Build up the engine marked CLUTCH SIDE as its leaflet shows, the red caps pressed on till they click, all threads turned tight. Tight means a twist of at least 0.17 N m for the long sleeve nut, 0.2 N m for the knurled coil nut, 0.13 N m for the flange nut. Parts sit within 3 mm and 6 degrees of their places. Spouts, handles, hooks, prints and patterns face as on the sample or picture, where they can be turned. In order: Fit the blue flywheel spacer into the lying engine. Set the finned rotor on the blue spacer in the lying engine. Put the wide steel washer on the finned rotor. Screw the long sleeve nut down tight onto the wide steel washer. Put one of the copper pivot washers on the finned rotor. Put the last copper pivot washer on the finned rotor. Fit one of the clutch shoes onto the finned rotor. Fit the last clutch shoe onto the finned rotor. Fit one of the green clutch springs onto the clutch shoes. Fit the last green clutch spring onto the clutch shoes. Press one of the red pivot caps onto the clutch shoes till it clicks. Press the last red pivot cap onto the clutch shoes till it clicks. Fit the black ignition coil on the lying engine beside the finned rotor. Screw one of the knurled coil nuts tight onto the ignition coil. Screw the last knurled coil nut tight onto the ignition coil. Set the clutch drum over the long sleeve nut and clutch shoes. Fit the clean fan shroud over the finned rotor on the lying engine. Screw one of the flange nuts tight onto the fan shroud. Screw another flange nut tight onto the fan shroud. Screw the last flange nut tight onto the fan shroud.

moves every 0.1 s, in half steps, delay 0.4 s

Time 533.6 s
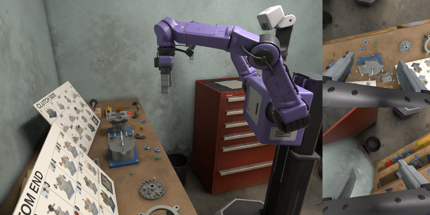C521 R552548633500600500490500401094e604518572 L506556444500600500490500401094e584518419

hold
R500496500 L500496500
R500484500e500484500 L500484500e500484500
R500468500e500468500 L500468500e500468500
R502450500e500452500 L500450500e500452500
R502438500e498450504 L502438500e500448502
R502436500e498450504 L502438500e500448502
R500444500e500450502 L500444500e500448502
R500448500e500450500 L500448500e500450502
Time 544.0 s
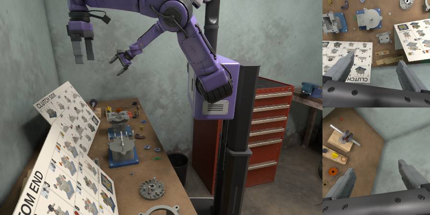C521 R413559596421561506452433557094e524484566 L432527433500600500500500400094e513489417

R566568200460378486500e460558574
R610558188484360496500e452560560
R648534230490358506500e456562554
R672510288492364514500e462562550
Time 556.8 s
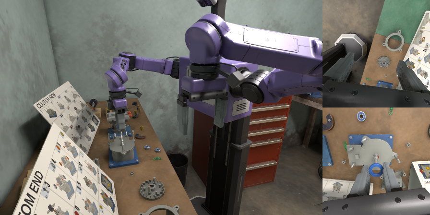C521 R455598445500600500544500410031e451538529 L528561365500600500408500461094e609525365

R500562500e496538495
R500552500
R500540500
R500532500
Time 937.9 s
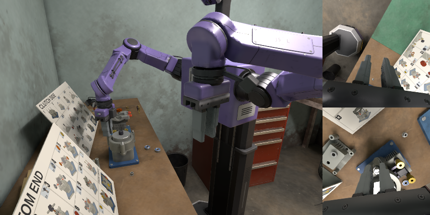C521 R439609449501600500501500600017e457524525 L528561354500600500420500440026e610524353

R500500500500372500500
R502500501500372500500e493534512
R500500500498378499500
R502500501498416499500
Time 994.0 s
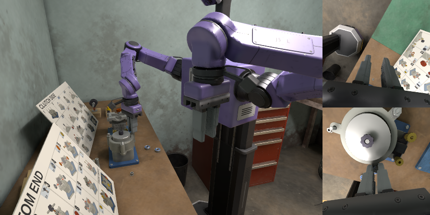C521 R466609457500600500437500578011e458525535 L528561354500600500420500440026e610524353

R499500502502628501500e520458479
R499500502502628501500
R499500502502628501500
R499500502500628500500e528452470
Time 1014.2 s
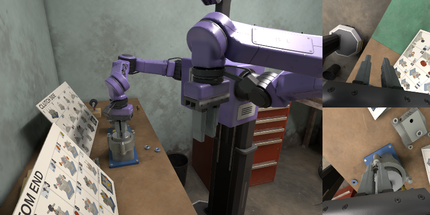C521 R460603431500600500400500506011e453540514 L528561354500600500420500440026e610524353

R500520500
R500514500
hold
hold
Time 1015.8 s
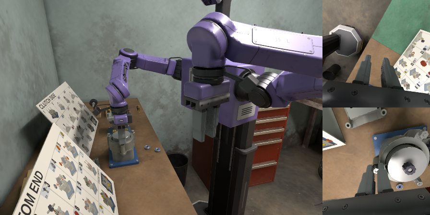C521 R460609430500600500491500600011e456531511 L528561354500600500420500440026e610524353

R500502500501632498500
R500502500500632500500e522460481
R500502500500632500500
R500502500500630500500e526460478
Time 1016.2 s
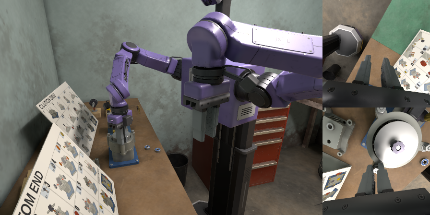C521 R460609430500600500557500582011e458525510 L528561354500600500420500440026e609524353

R500502500501630498500
R500502500501630498500
R500502500500632500500e537460471
R500502500502632501500
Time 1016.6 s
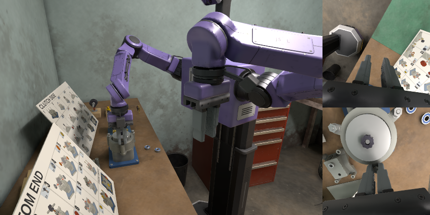C521 R460609430500600500599500516011e461518507 L528561354500600500420500440026e610524353

R500502500500632500500
R500502500500630500500e543466466
R500502500500630500500
R500502500500630500500
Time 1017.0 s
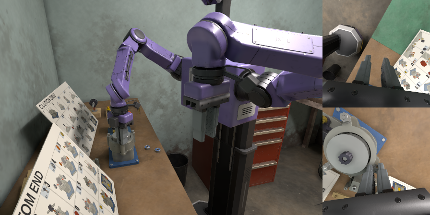C521 R460609430500600500574500432011e469509501 L528561354500600500420500440026e610524353

R500502500500630500500
R500502500500630500500e550478463
R500502500500630500500
R500502500500630500500
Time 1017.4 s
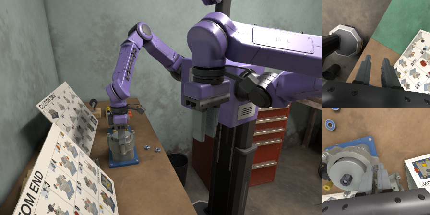C521 R460609430500600500503500400011e477503495 L528561354500600500420500440026e610524353

R500502500501632498500
R500502500500632500500e550494463
R500502500502630501500
R500502500502622501500
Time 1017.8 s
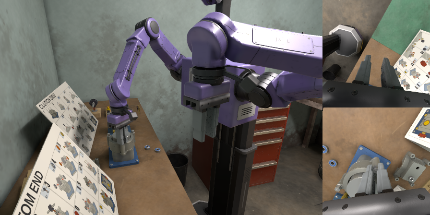C521 R460609430500600500438500422011e484500490 L528561354500600500420500440026e610524353

R500502500500586500500
hold
R500502500500512500500
hold
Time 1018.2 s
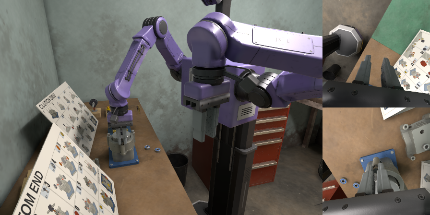C521 R460609430500600500400500500011e495498482 L528561354500600500420500440026e610524353

hold
R500502500500498500510
R500502500500498500506
R500500500500492500500
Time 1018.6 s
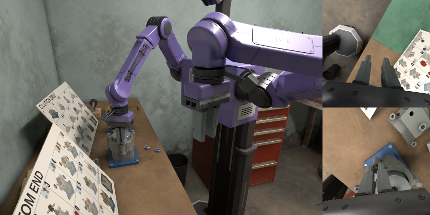C521 R460609430500600500402500520011e498498480 L528561354500600500420500440026e610524353

R500500500500456500500
R502500501500414500500
R502500501500384500500e451502533
R499500502500374500500
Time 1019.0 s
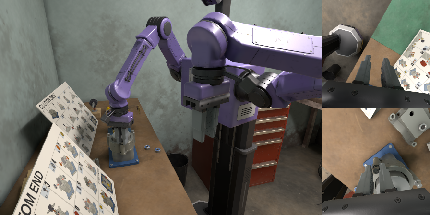C521 R460609430500600500402500518017e498498480 L528561354500600500420500440026e610524353

R497498501500372500500
R499500502500372500500
R500498500500372500500e448516538
R503500499500372500500
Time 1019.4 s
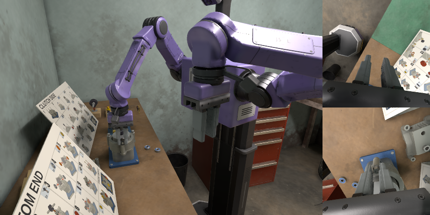C521 R460609430500600500408500460017e491498485 L528561354500600500420500440026e610524353

R500500500500372500500
R500500500500372500500e448528538
R500500500500372500500
R500500500500372500500
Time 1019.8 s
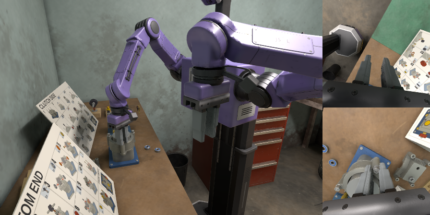C521 R460609431500600500464500407017e482500491 L528561354500600500420500440026e610524353

R500500500500372500500e454538532
R500500500500372500500
R500500500500372500500
R499500502500372500500e461542528
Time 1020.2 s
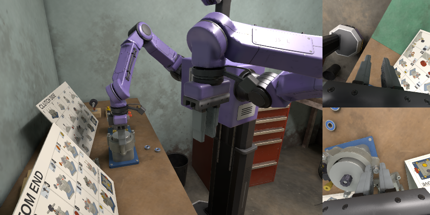C521 R460609430500600500541500409017e473505498 L528561354500600500420500440026e610524353

R500500500500372500500
R500500500500374500500e465548525
R500500500500374500500
R500500500500372500500
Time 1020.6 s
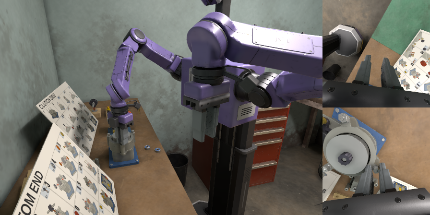C521 R460609430500600500593500464017e466512503 L528561354500600500420500440026e610524353

R500500500500372500500e477542518
R500500500500372500500
R500500500500372500500e480544516
R500500500500372500500
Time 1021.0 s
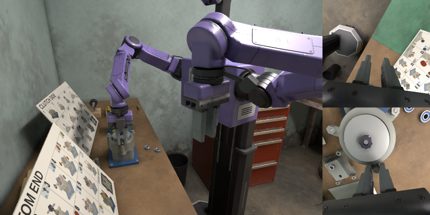C521 R460609430500600500591500540017e460520507 L528561354500600500420500440026e610524353

R500500500500372500500e484542514
R500498500500372500500
R499500502500372500500e487540513
R500500500500372500500
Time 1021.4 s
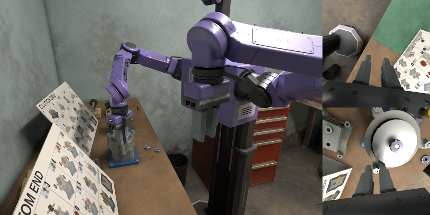C521 R460609430500600500536500593017e457528510 L528561354500600500420500440026e610524353

R502500501500372500500e489542510
R500500500500372500500
R500500500498372499500
R500500500498380499500e494538506
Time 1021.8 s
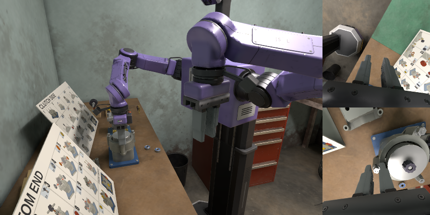C521 R459609431500600500460500591017e455534512 L528561354500600500420500440026e610524353

R500500500500416500500
R502500501500456500500
hold
hold
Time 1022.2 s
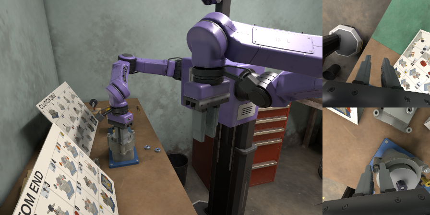C521 R459609430500600500407500537017e453541513 L528561354500600500420500440026e610524353

R500500500
R500500500500502500483
hold
hold
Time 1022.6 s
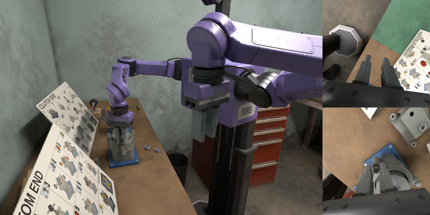C521 R460609431500600500402500518017e453543513 L528561354500600500420500440026e610524353

hold
hold
hold
R500500500500542500500
R500500500500586500500
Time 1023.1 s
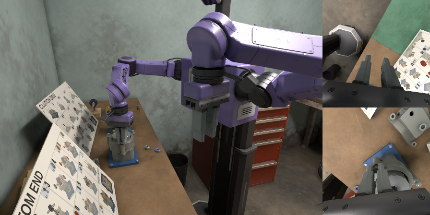C521 R460609431500600500402500519011e453543513 L528561354500600500420500440026e610524353

R500500500500620500500e506466494
R500500500500628500500
R500500500500628500500e507468493
R500500500500628500500
R500500500500628500500
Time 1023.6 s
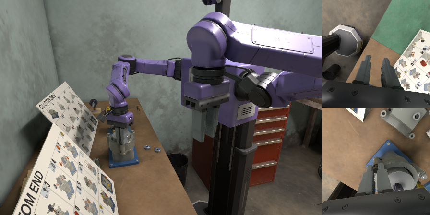C521 R460609430500600500417500556011e454539513 L528561354500600500420500440026e610524353

R500500500500628500500e512462489
R500500500500628500500
R500500500500628500500e514464490
R500500500500628500500
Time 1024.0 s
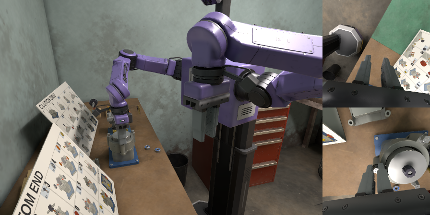C521 R460609430500600500481500598011e455532512 L528561354500600500420500440026e610524353

R500500500501628498500e517462485
R500500500501628498500
R500500500500630500500e522460481
R500500500502630501500
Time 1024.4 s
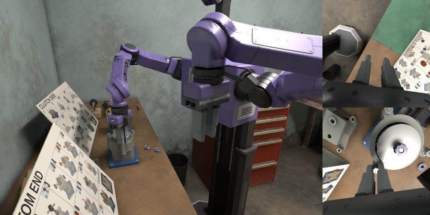C521 R460609430500600500556500583011e458525510 L528561354500600500420500440026e610524353

R500500500502628501500
R500500500500628500500e531460477
R500500500500628500500
R500500500500628500500
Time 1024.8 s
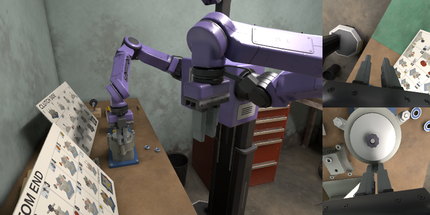C521 R460609430500600500596500528011e460520507 L528561354500600500420500440026e610524353

R500500500500628500500e538462470
R500500500500628500500
R500500500500628500500
R500500500502628501500e546468465
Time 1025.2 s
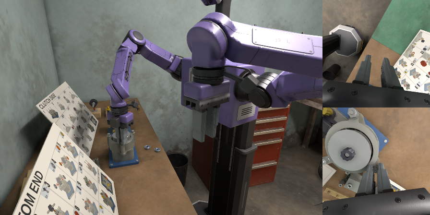C521 R460609430500600500588500452011e466512503 L528561354500600500420500440026e610524353

R500500500502628501500
R500500500502628501500
R500500500500628500500
R500500500500628500500e550480463
